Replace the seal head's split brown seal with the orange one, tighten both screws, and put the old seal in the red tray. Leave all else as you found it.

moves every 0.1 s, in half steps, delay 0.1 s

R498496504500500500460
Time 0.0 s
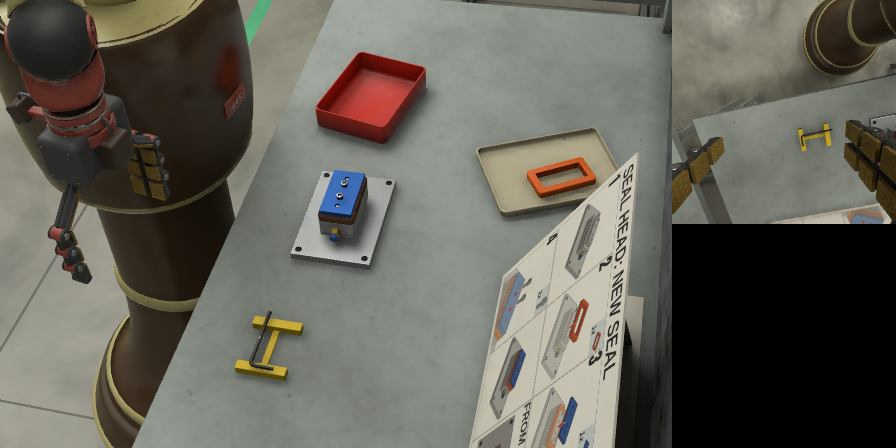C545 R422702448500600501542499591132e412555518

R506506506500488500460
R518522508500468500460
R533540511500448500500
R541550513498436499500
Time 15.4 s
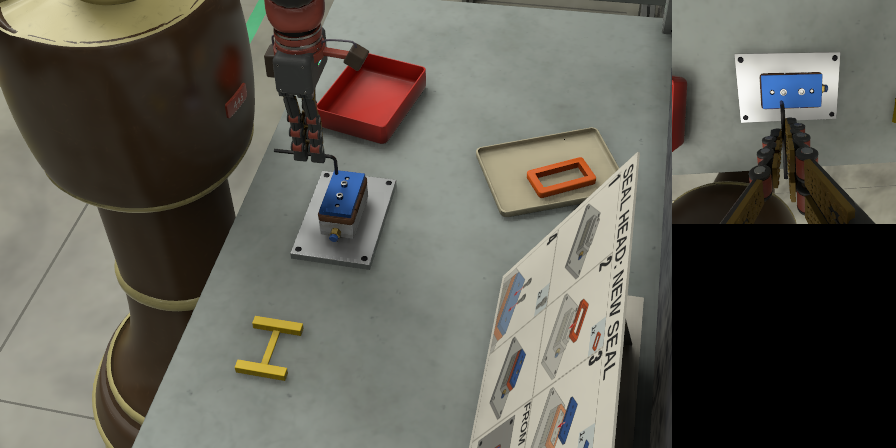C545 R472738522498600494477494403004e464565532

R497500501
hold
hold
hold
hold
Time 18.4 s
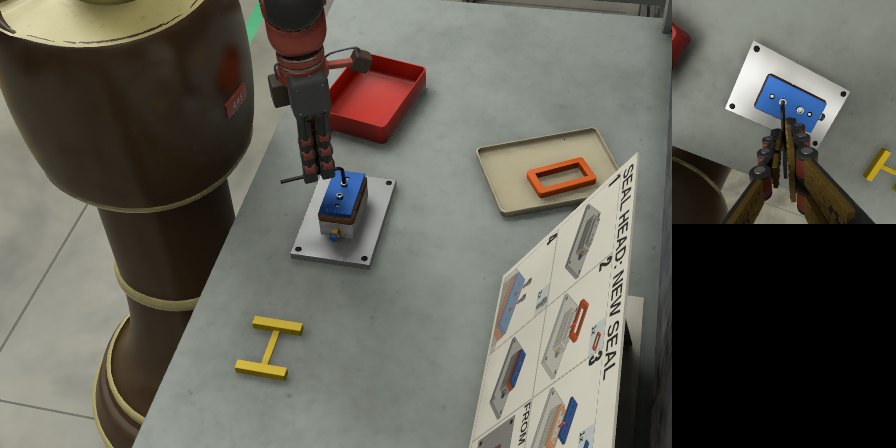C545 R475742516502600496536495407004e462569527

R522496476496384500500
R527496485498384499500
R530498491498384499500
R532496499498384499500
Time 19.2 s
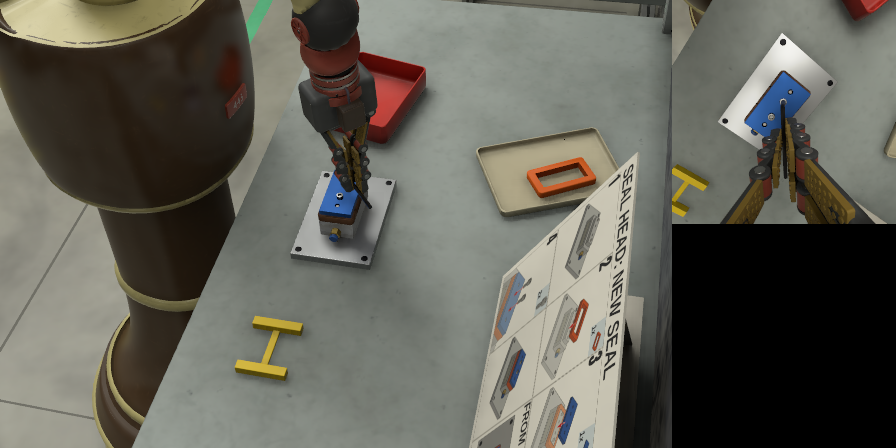C545 R488742510504600503584495554004e457574531

R515498535502384501500
R507498538502384501500
R500498541500384500500
R490498540500384500500
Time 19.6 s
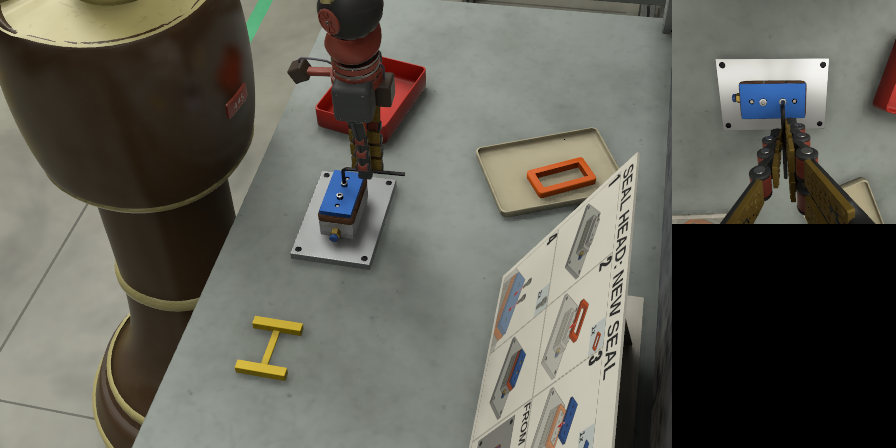C545 R492742517500600504511496599004e459575536

R484498537501384503500
R476498532501384503500
R471498528501384503500
R466496520501384503500
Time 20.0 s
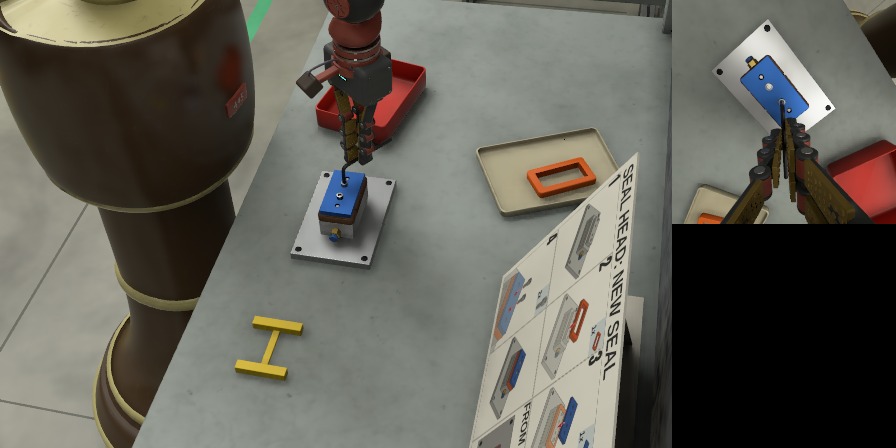C545 R490742525497600502429496571004e459575541

R463496514501384503500
R461496504501384503500
R465494497501400503500
R490484497502482501500
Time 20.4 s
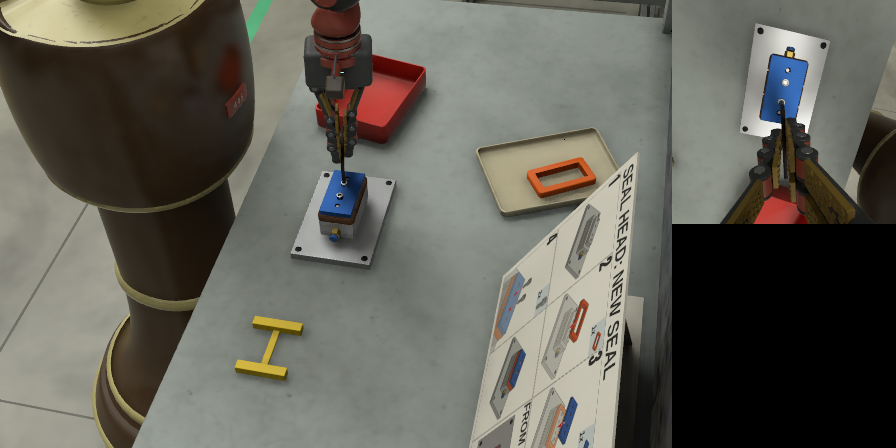C545 R482742527496600498401495490004e457573544

R518476501502572501500
R532482499502612501500
R535492494502618501500
R531496485501618498500
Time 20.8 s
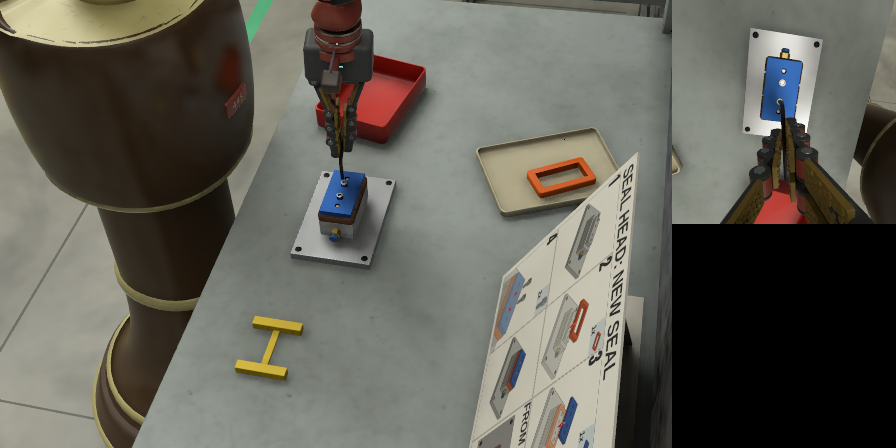C545 R484739527495600500402495518004e456571544

R526496478501618498500
R521496470501618498500
R515496465501618498500
R507498463499618497500
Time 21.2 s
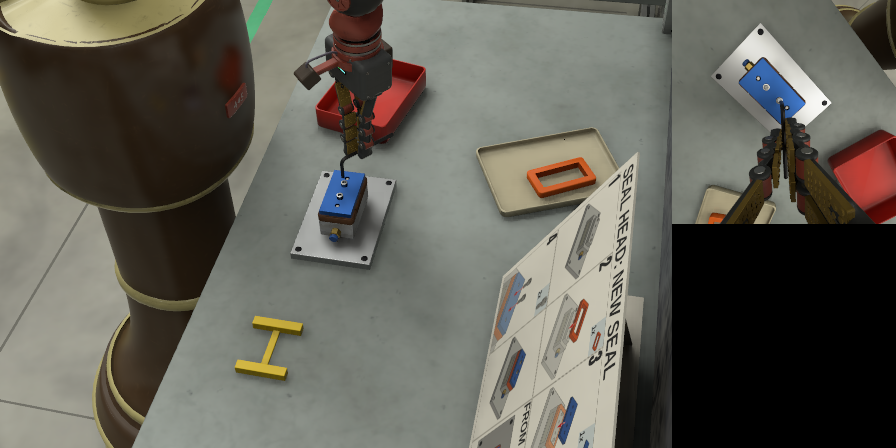C545 R491739523497600504453494588004e458573541

R500498463499616497500
R491496463501616498500
R483496464501618498500
R474498468500618500500
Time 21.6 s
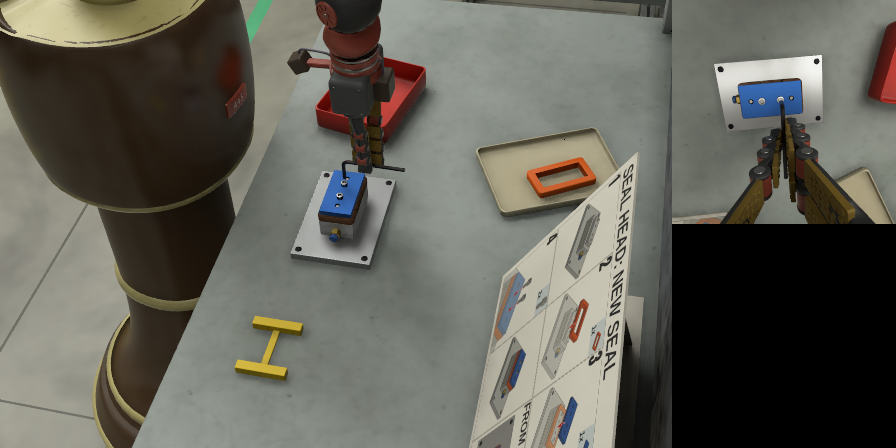C545 R492739515502600505539494592004e456573535

R467498473500616500500
R460498481500618500500e483496489
R458500489500616500500
R457500499500610500500
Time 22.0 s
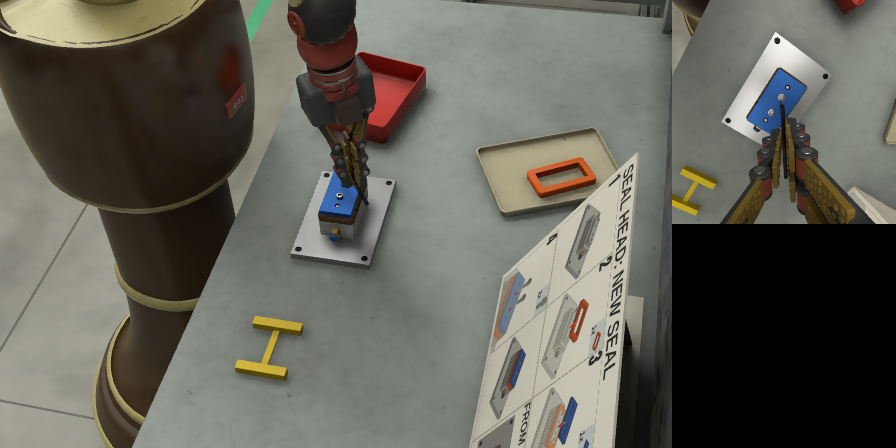C545 R486739508506600502596494526004e453572531

R459498507500606500500
R466500511500590500500
R477500513500570500500
R481500514500558500500
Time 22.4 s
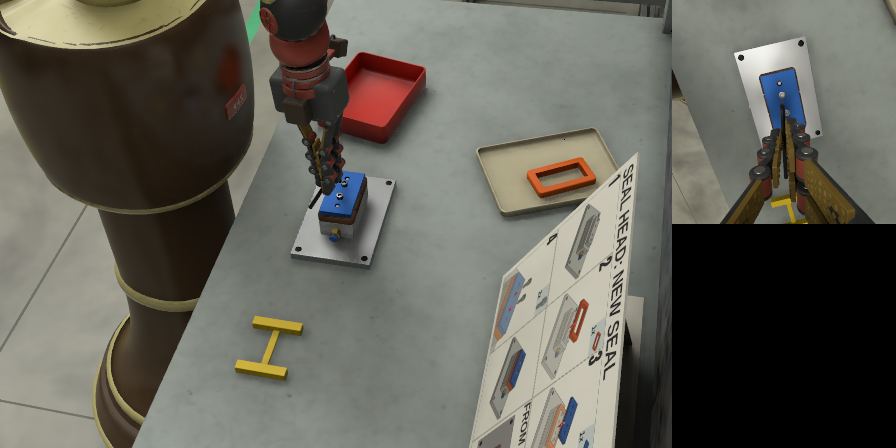C545 R477739509505600497587494451004e452570530

R482498515501556498500e508496498
R482498520501560498500
R483498523500566500500
R486498526500570500500
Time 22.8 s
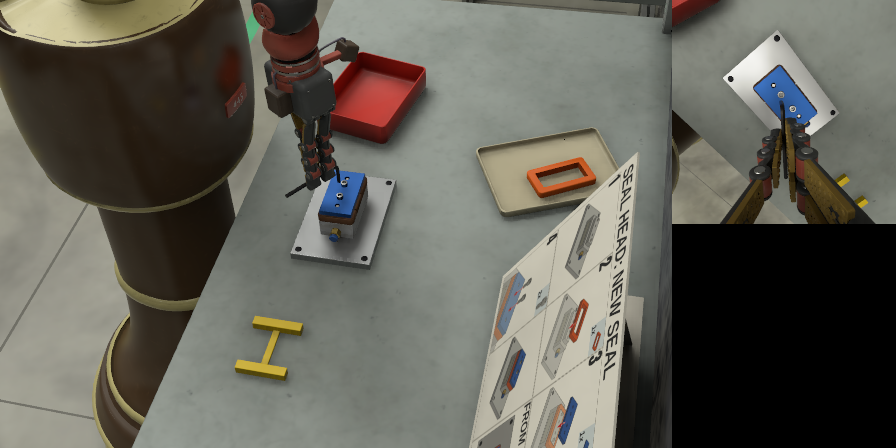C545 R474740512504600496558494419004e453568530

R487496527500572500500
R493498526500568500500
R498498524500562500500
R501498523501562498500
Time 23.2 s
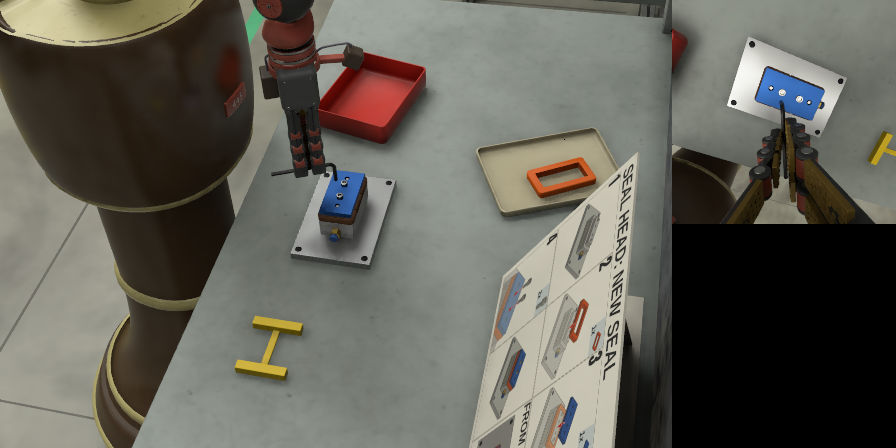C545 R471740518501600494510494401004e446571541

R500498521501552498500
R499496511501528498500e492506514
R498496504
R496498503502500501500
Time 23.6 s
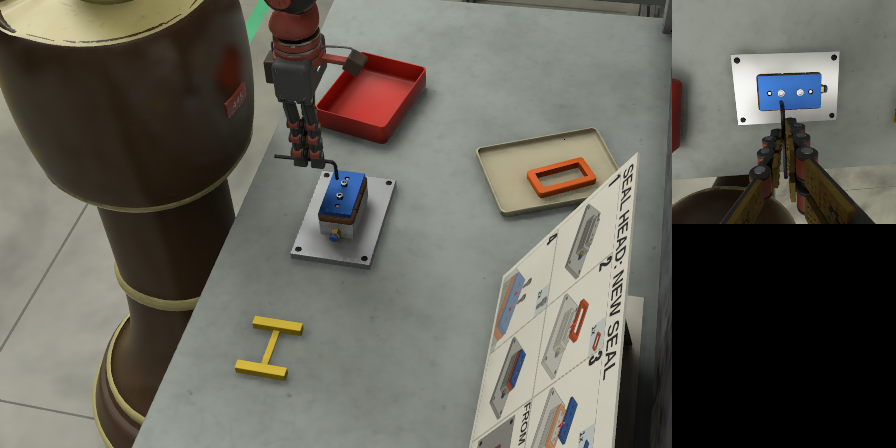C545 R472740522499600494475494403004e443572546

hold
R498498499
R502496496
R507498495
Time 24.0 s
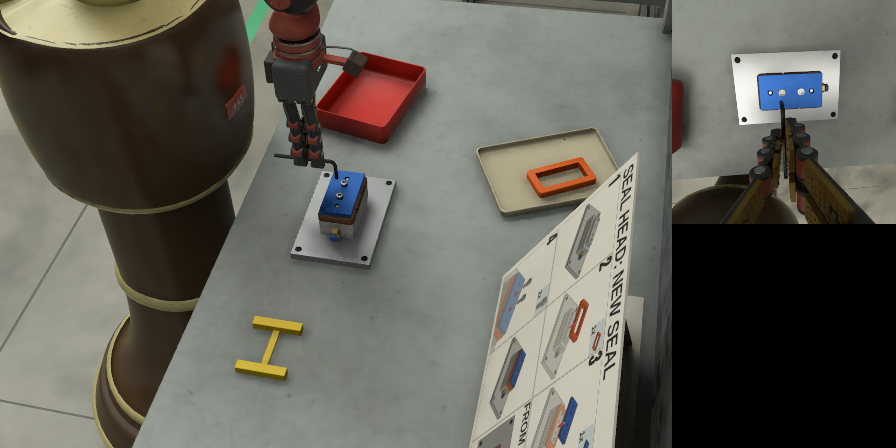C545 R472740522499600494475494403004e443573546

R512500495499500502500
R511500497
R505500498
R501502498498502499500
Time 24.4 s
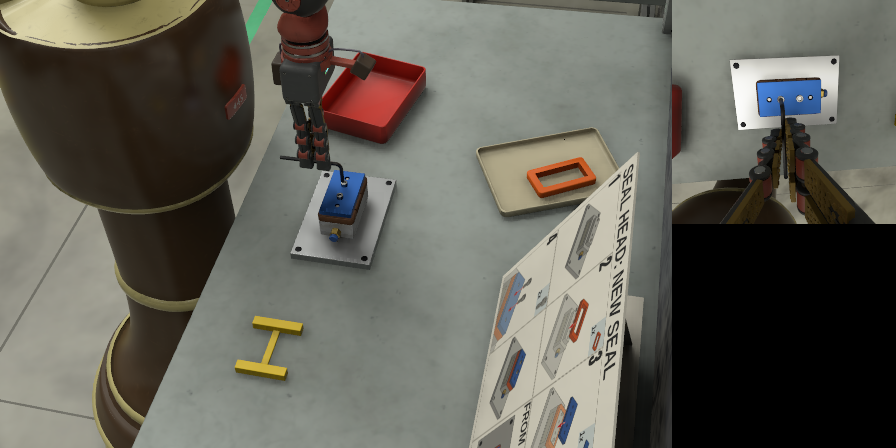C545 R474741521498600494475494403004e443574546

R498504499
R496502500500496500500
R496504498500492500500
hold
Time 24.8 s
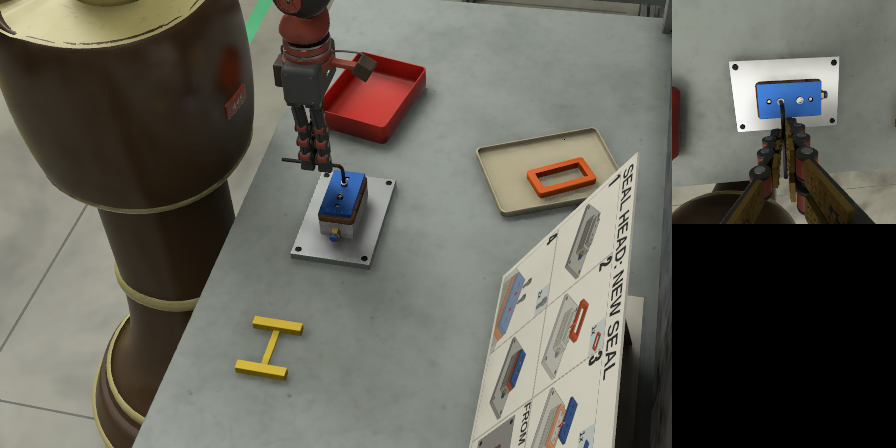C545 R474742521498600494475493403004e440577549

R498500499500498500500
hold
hold
R498496487499456502500
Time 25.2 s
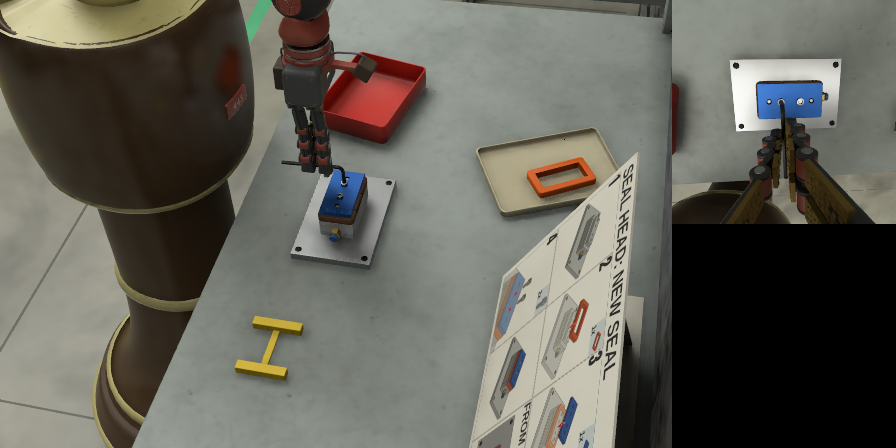C545 R474742520498600494478493403004e441577548

R497496473499410502500
R501496469499400502500
R506496472499406502500
R510496474497410501500
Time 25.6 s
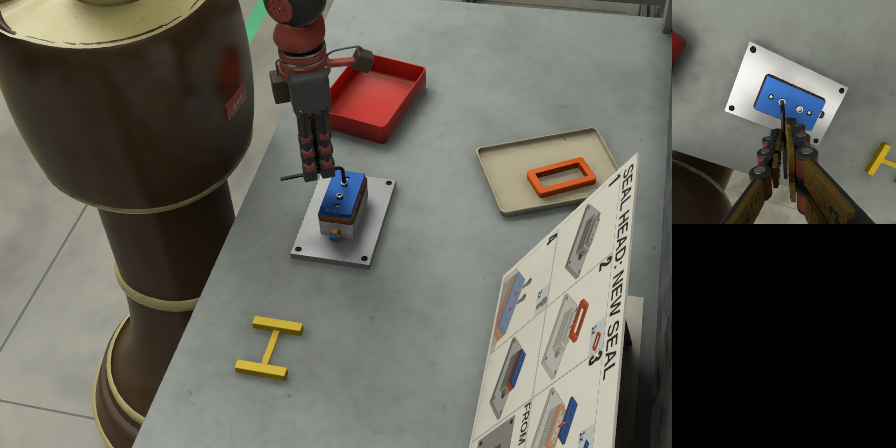C545 R475742516501600494529493404004e443576544

R514496478498412499500
R517496482498412499500
R520496484497410501500
R522496489497410501500
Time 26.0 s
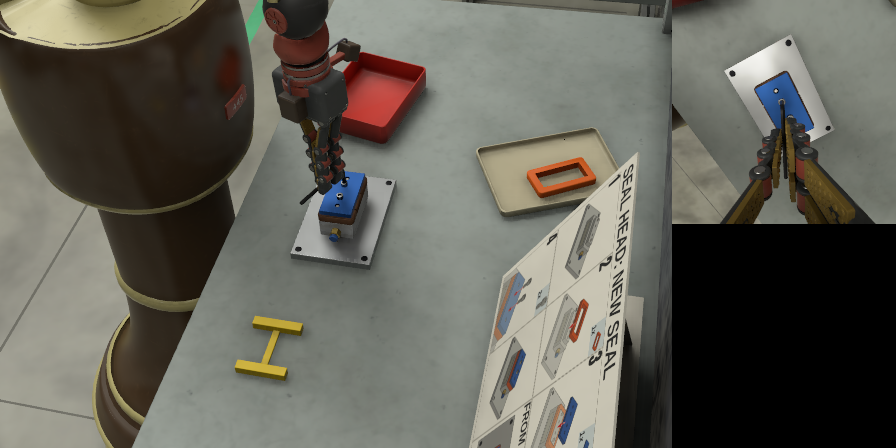C545 R478742511505600496582494443004e447574537

R524496493498408499500
R526496498498400499500
R528496504498394499500
R528496511498390499500
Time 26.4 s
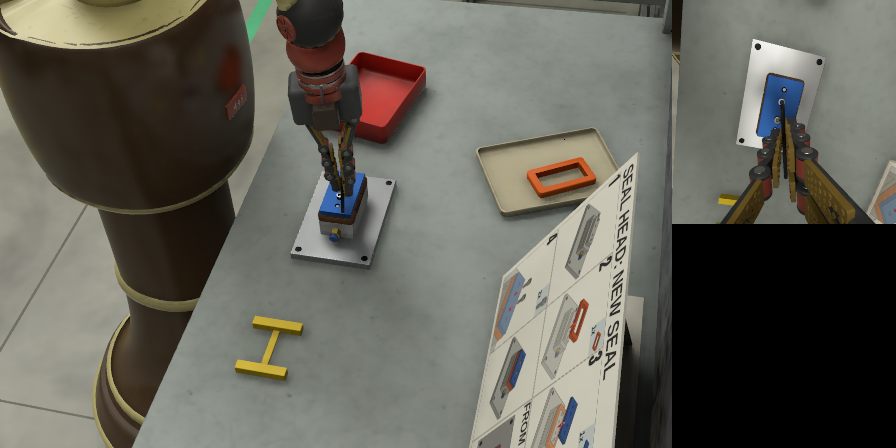C545 R484742509506600500599494511004e448576536

R528496520498386499500
R524496527499384497500
R518496530501382498500
R510498535500382500500
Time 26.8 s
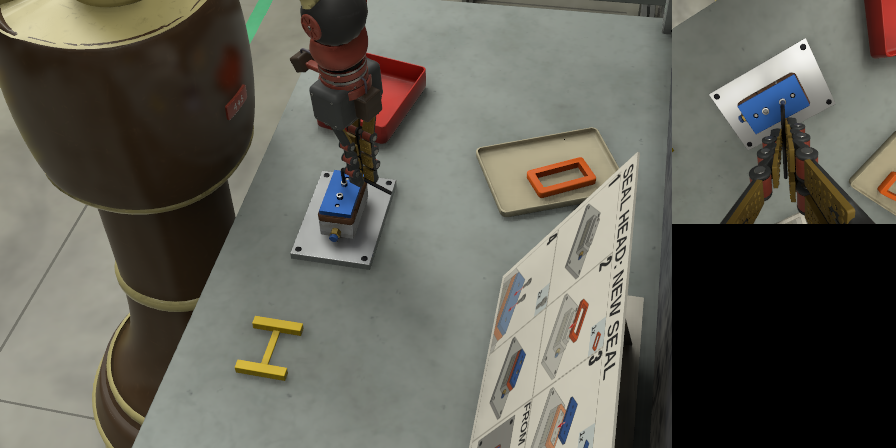C545 R490742513505600504556494582004e450578538

R502498538500384500500
R493498537500384500500
R485498535502384501500
R478498531501384503500
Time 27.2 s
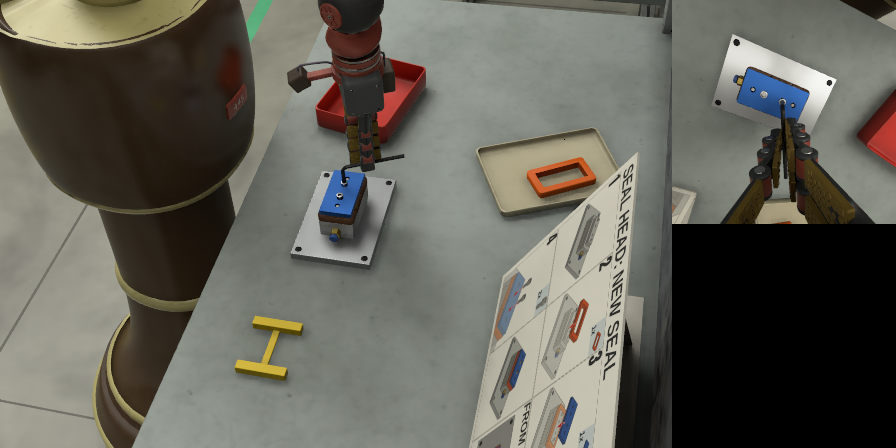C545 R492742520500600505471495596004e451579543

R473498529501382503500
R466496520501382503500
R464496512502384501500
R461496504502384501500
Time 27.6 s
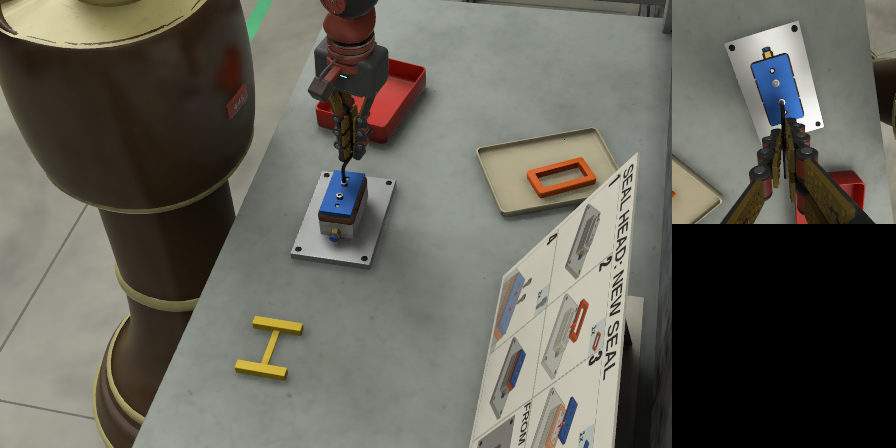C545 R487742526495600503407494537004e450578547

R463496496499390502500
R486488497499464502500
R515476501501558503500
R530478498502608501500
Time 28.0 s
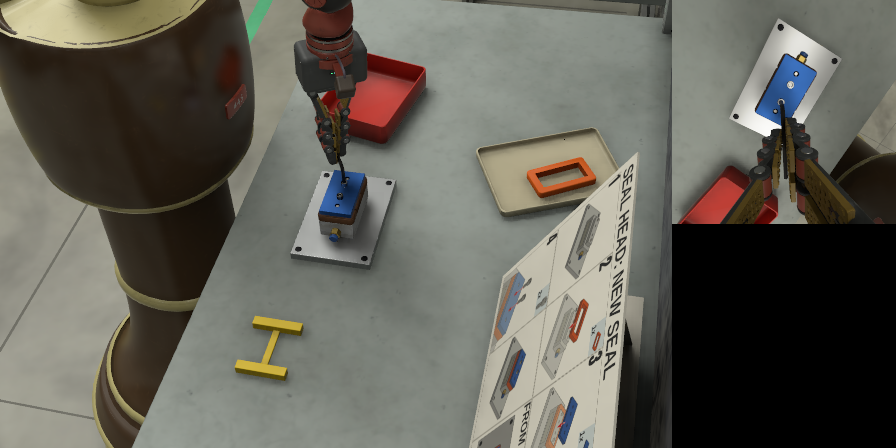C545 R481741527495600499403495475004e448576548

R536490492503618499500
R531498485503618499500
R528498479501618498500
R522496473501618498500
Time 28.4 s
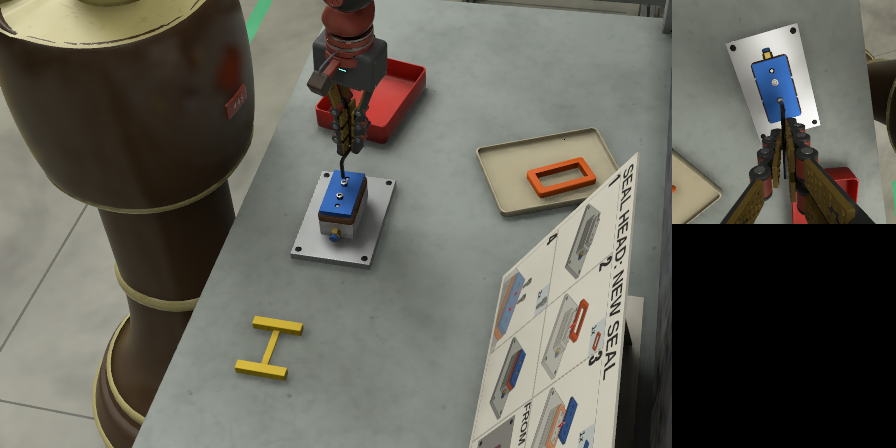C545 R488739525495600505417493556004e450576546

R515494469501618498500
R508496465501618498500
R501498462500618500500
R493498462500616500500
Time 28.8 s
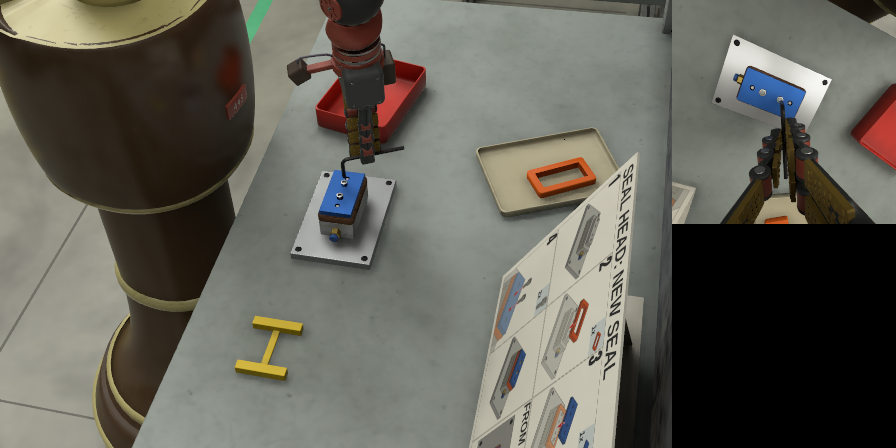C545 R492739520500600507481493598004e450577542

R483498464500616500500
R477496467498618499500
R470496472498618499500
R463498480501616498500
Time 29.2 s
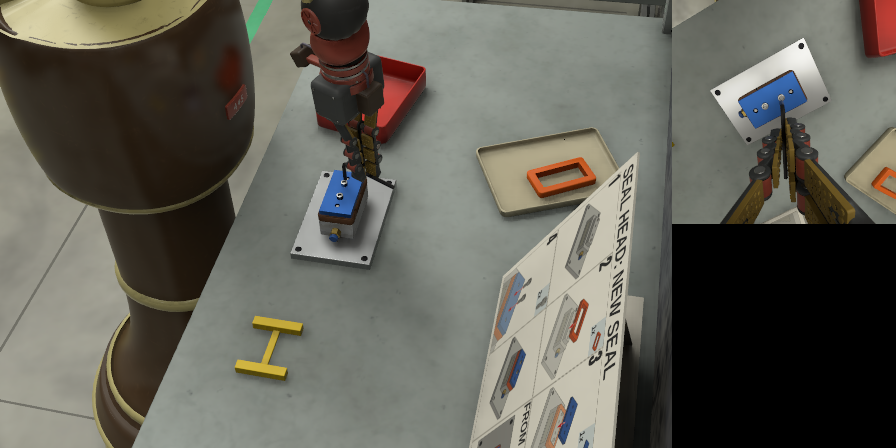C545 R490739511506600503572493569004e449576537

R459498487501614498500
R459498496500608500500
R463500505500602500500
R464500512502598501500
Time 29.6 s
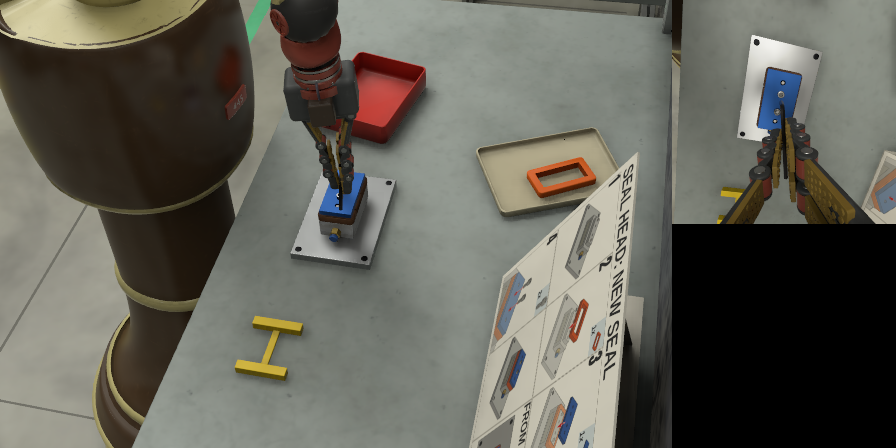C545 R482739507507600498599493490004e446573535

R467500518502594501500
R471498520500592500500
R474500527500592500500
R481498531500592500500
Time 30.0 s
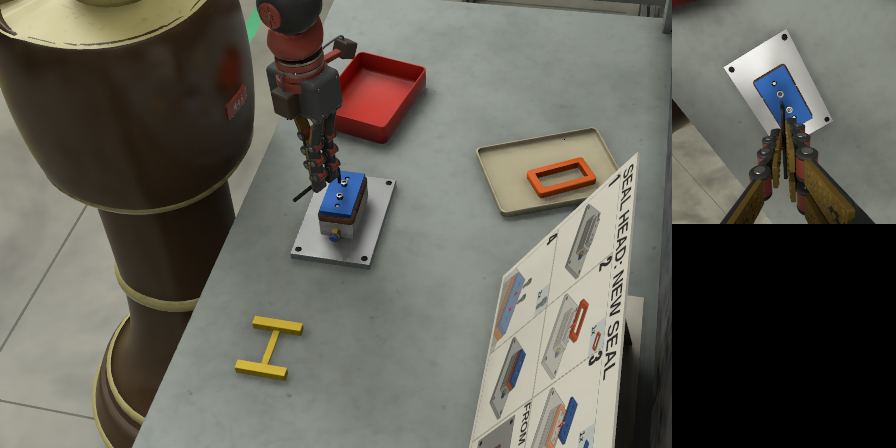C545 R475739511504600494568493427004e446571537

R485498535501592498500
R491498536501594498500
R498498538501596498500
R501498528503570499500
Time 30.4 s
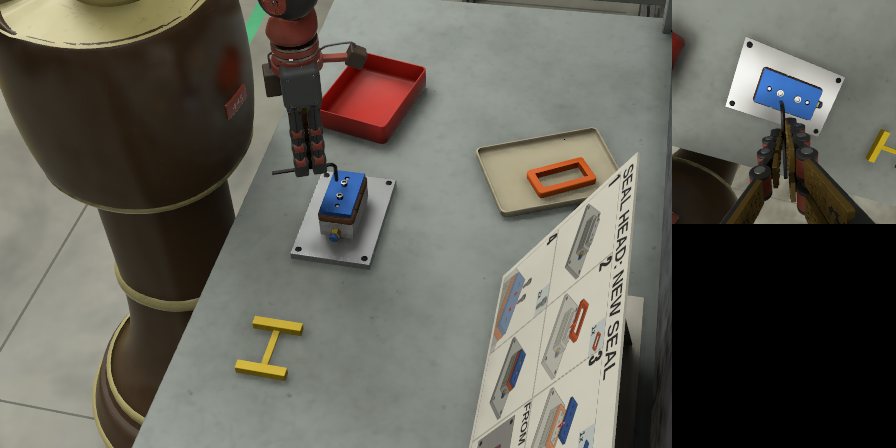C545 R472740517500600493515493401004e441573546

R500498512503530499500
R497498501
R496496498500500500500
hold
